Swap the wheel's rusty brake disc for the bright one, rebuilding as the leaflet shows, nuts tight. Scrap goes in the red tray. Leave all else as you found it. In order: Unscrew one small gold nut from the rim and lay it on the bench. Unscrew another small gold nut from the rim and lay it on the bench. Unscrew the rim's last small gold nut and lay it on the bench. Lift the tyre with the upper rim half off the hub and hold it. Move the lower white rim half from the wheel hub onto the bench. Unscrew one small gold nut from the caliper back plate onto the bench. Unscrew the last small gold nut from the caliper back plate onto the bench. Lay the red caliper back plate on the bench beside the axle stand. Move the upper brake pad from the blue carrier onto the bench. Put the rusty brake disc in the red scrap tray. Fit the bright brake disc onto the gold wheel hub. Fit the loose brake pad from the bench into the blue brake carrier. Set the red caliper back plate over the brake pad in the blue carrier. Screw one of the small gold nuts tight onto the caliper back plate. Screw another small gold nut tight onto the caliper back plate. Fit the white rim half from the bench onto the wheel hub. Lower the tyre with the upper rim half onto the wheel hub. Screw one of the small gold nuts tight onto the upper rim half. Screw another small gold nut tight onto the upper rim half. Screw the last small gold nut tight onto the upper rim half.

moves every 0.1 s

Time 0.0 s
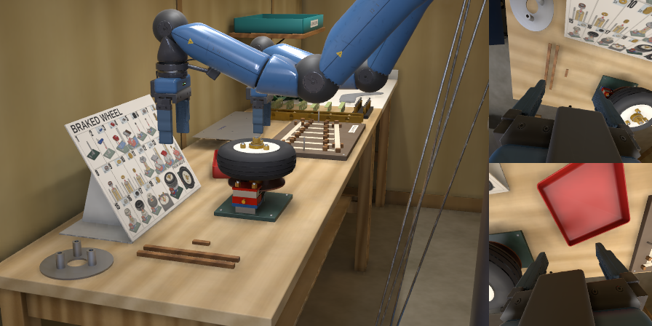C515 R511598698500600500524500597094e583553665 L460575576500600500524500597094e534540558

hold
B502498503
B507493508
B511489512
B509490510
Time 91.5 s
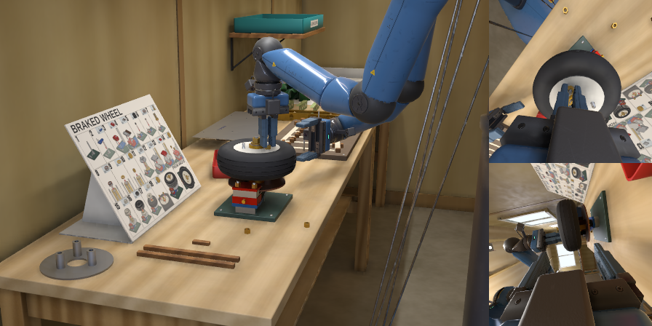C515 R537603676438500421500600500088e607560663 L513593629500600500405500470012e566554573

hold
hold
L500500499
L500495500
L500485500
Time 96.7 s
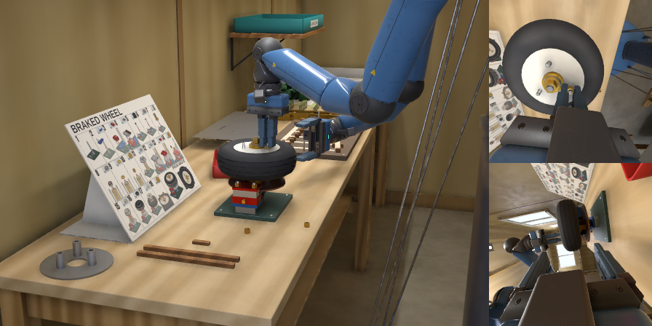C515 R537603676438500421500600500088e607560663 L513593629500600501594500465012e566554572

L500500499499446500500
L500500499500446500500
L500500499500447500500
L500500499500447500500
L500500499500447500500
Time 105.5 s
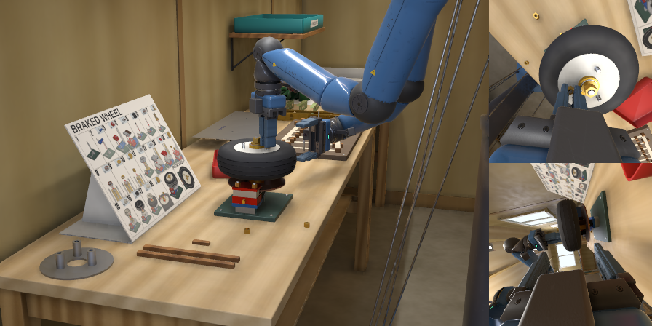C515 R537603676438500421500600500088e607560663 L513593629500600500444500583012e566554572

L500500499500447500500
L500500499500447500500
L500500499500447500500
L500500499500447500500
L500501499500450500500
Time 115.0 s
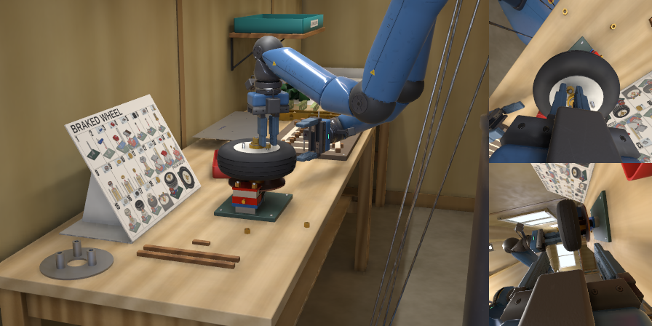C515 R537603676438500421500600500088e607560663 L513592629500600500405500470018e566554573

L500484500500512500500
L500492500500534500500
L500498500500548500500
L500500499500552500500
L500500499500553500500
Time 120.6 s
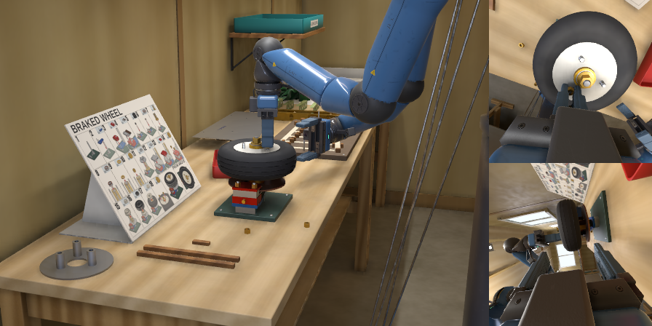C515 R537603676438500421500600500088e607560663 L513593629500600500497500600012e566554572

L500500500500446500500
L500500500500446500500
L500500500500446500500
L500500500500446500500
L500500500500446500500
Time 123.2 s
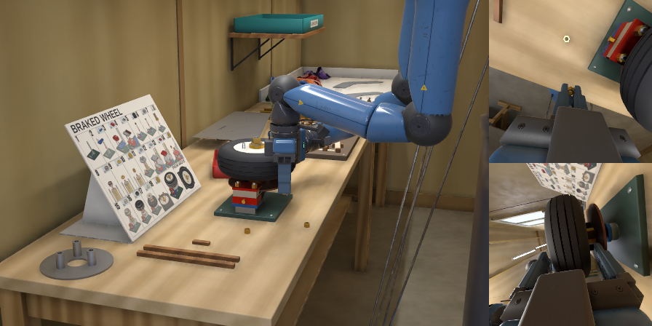C515 R516603648439500421500600500088e608561656 L522614591501600500515500599012e589561548

R500500500500499500460 L502540495500527501500
R500500501500500500460 L500533498500522500500
R500500501500500500460 L500526499500516500500
R500500500500500500460 L500520499500511501500
R500500500500500500490 L500514500500506501500
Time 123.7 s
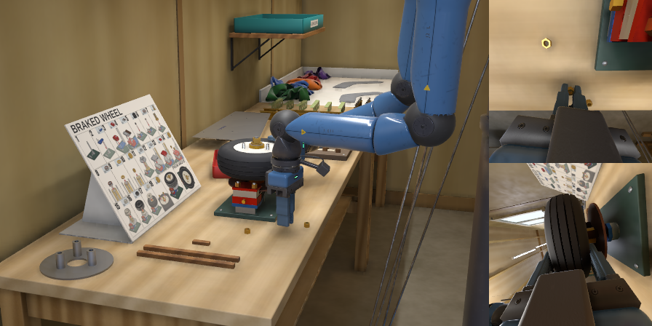C515 R516603648440500420500600500067e608560657 L522631589500600500550500586012e590561548

R500500500500501500490 L501510500
R500499500500500500490 L500505500
R500499500500500500500
hold
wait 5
R500499501
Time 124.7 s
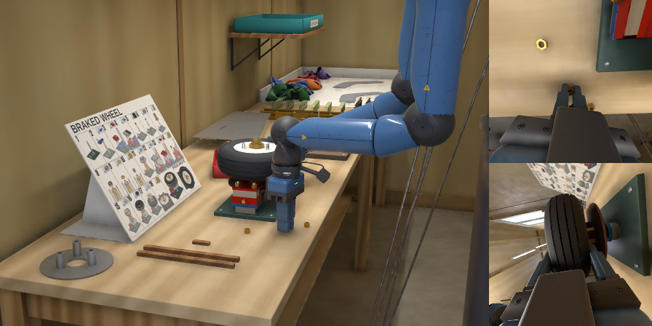C515 R516603648440500420500600500067e608561656 L522634589500600500552500586012e589561548

hold
hold
L500500500500500500511
hold
hold
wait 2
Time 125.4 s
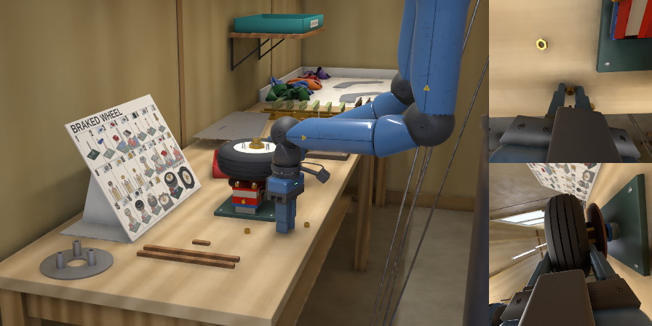C515 R516603648440500420500600500067e608561657 L522634589500600500552500586023e589561548

hold
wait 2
R500492500
R500484500 L500498500
R501476500 L500491500
R501471500 L501482500
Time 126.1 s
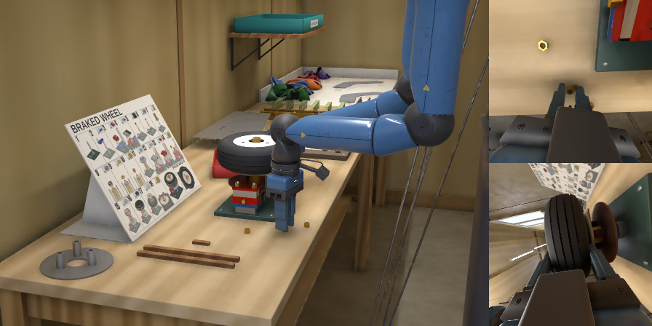C515 R516597648440503420502600502067e611561654 L522631589500600500552500586023e590561548

R501467500 L501473500
R501467500 L500466500
R501468500 L498460502
R501470501 L496455504
R500472508497501503500 L493452508
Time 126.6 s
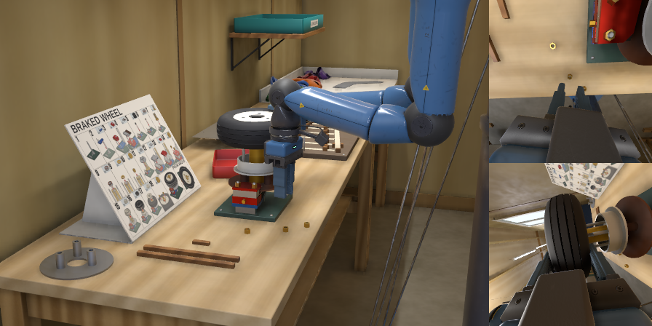C515 R516581649440503420502600502067e616560651 L520610590499600500552500586023e589561548

R501474516497503502500 L490451511500498500491
R501477525498507502500 L484454516502488502500
R500479533498511502500 L478459522504478505500
R501479541498513503500 L472468528505471504500
R502478545498514503500 L468478532505467502500
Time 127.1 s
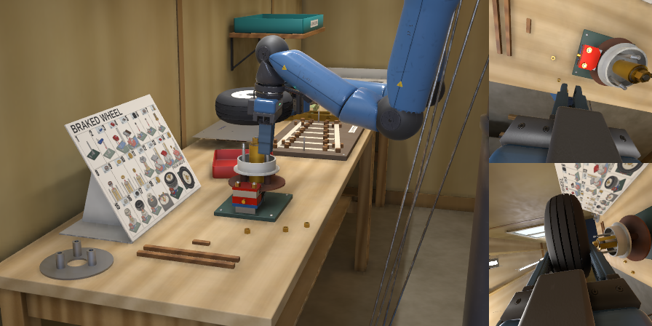C515 R517570666426503432502600502067e617560649 L509589602493600505518497598014e576559557

R503478547498514502500 L468489536502466499500
R505478547498514502500 L470496539500467495500
R508478547498514503500 L476499543498467494500
R511477546498514503500 L484499546498466495500
R515476545499514503500 L492499544499468498500
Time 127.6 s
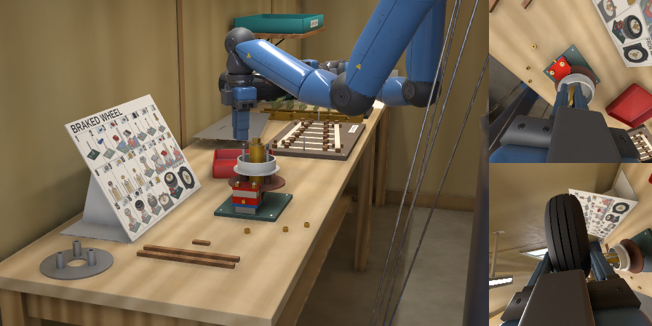C515 R521559692411503455503600501067e615560649 L495587625500600500456500590014e556551575

R519476543499515504500 L499499540500470500500
R523476541499515504500 L504499534501475500500
R526476539499515503500 L506499528501481500500
R528477537500515503500 L505499520501486501500
R530477536500514503500 L503499514500490501500
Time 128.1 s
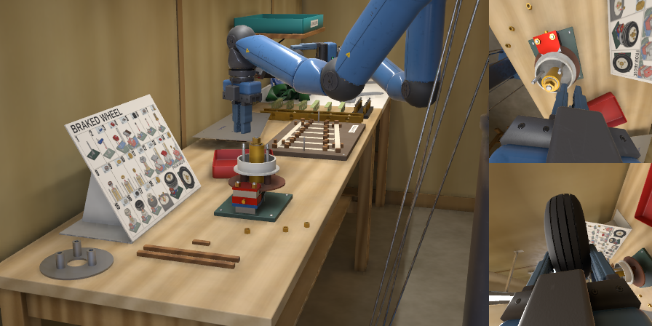C515 R535548714402503482503600500067e614560648 L497587641500600500426500567014e552544585

R532477534499514503500 L502500507500495500500
R534478532500514503500
R535479528500513504500 L501499499
R534479525500512504500
R530482522500511503500
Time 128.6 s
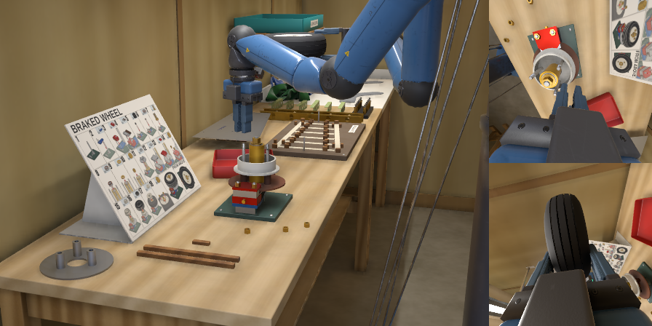C515 R554538730400503506503600499067e612561649 L497587643500600500424500565014e552544586

R525485519501509503500
R519488514501507503500
R514490510501505503500
R507493505
R502495501
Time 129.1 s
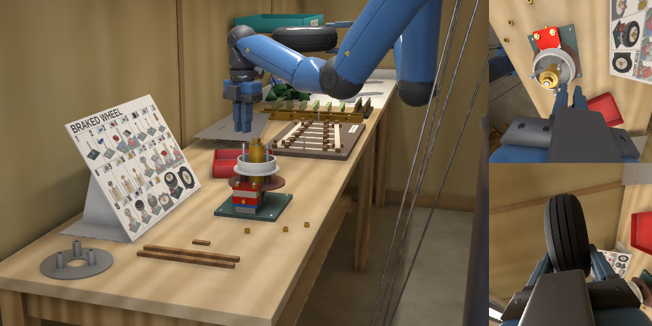C515 R561535736401503516503600499067e612561652 L497587643500600500424500565014e552544586

R501497499
R501497499501501504500
R501497499501501505500
hold
hold
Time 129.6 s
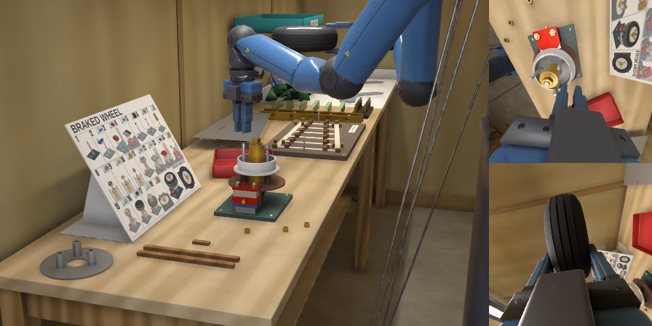C515 R562535736401501516501600500067e612561651 L497587643500600500424500565014e552544586

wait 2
R501496498501500504500
L501499498
R501496498
hold
L500499499
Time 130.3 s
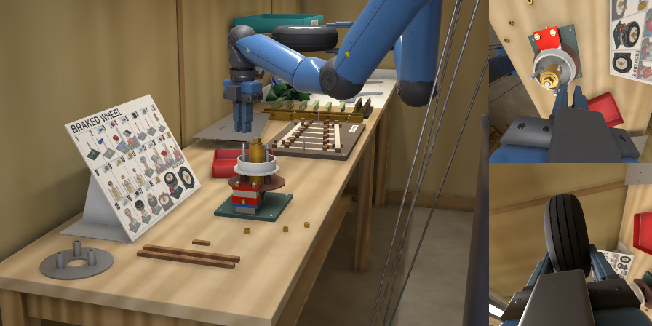C515 R562534736401500516500600500067e612561651 L497587642500600500424500565014e552544586

hold
L500504499
L501512499
L501518499500501500500
L500521499
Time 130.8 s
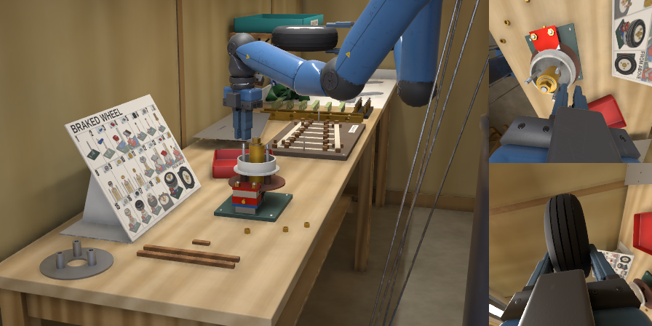C515 R562534736401500516500600500067e612561651 L497593643500600500425500566014e552544586

L500523499
L501523498
L501522499
L501521499
L501517499
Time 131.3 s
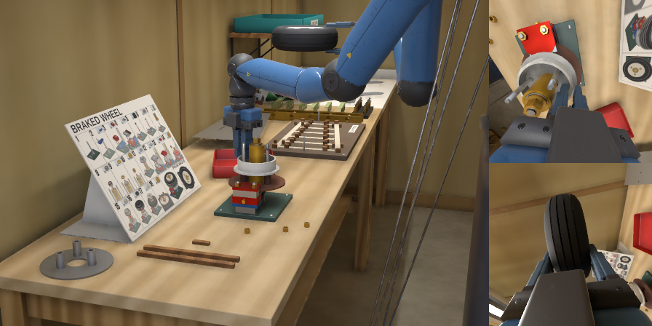C515 R562534736401500516500600500067e612561651 L497606642500600499425501566014e553545585

L501512499
L500507499
hold
hold
L500499500501500500486
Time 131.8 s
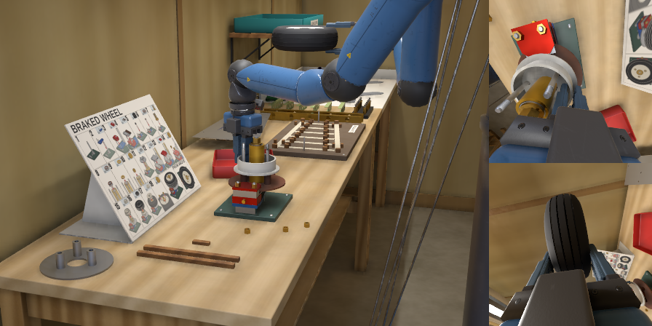C515 R562534736401500516500600500067e612561651 L497608642500600500425500566014e553545585

hold
hold
hold
hold
hold
L501490499
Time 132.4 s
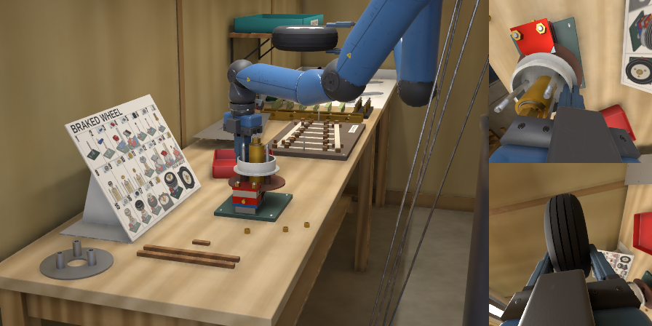C515 R562534736401500516500600500067e612561651 L497608642500600500424500566005e553545585

L501481499
L501475499
L501472499
L500471499
L500472498
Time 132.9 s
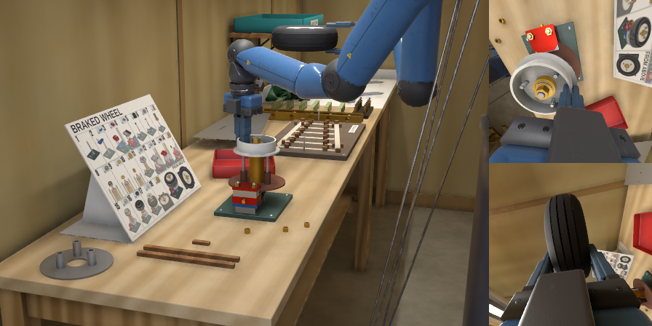C515 R562534736401500516500600500067e612561651 L497594642500600501425500566005e553545585

L501472496
L502473491
L503480477
L504488464500500501500
L505495453502501503500
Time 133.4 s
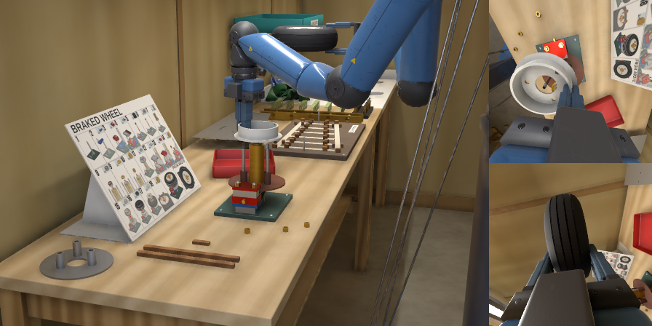C515 R562535736401500516500600500067e612561651 L498584631498600501425498566005e555548580

L505501447503501504500
L506505446502500503500
L506509446500500502500
L506514447499501500500
L506518449498501498500
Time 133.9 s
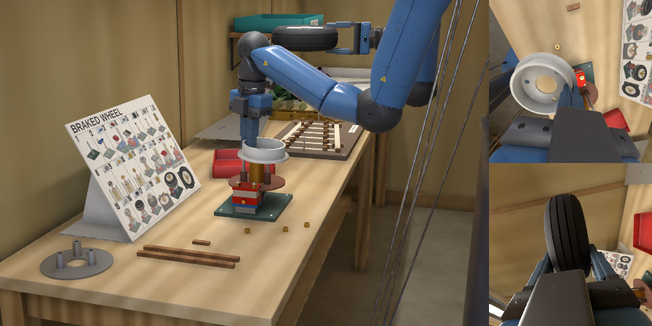C515 R562534736401500516500600500067e612561651 L501589602495600504426494567005e567557562

L506524451497500496500
L506531454496500495500
L506538460
L505542467499501499500
L504545475
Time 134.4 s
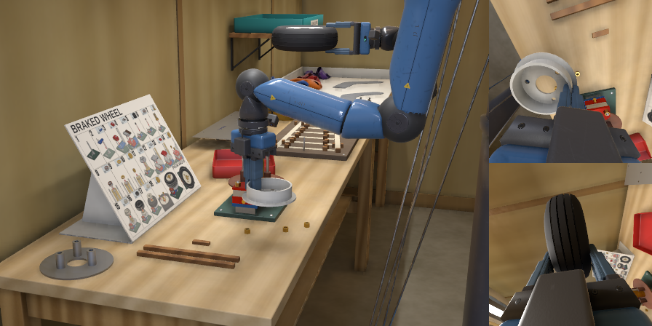C515 R562534736401500516500600500067e612561651 L503609581500600501426500568005e577560553

L502545483
L501541489
L501535494
L501528497
L501521498
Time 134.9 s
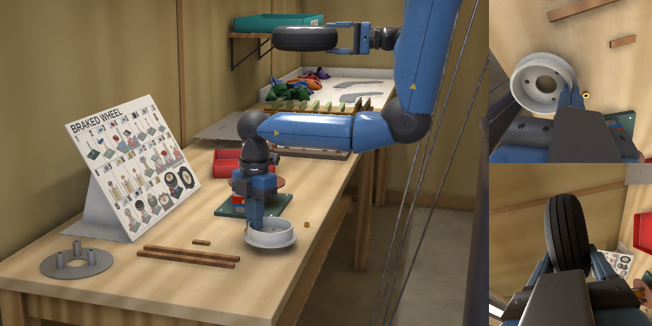C515 R562534736401500516500600500067e612561651 L504629576500600500426500568005e579560552

L501514499
L501509499
L500504500
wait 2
L501499499
hold
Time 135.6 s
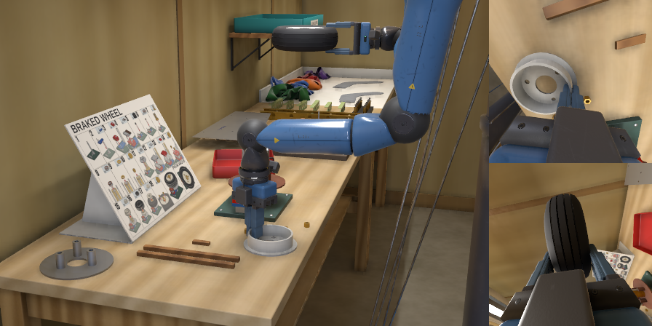C515 R562535736401500516500600500067e612561651 L504633576500600500426500568005e579560552

hold
L500500499500500500510
hold
hold
hold
hold
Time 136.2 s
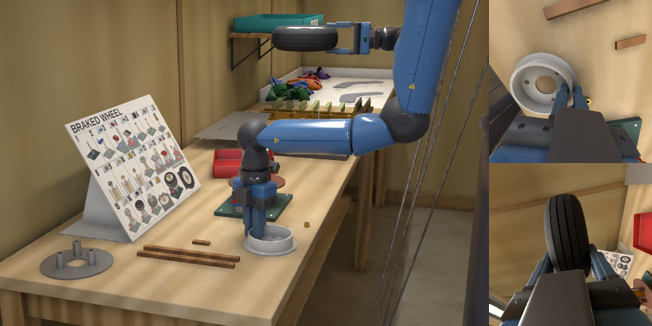C515 R562534736401500516500600500067e612561651 L504633576500600500426500568015e578560552

hold
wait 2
L501490500
L501482500500501500500
L501479499500505500500
L501479499500510500500
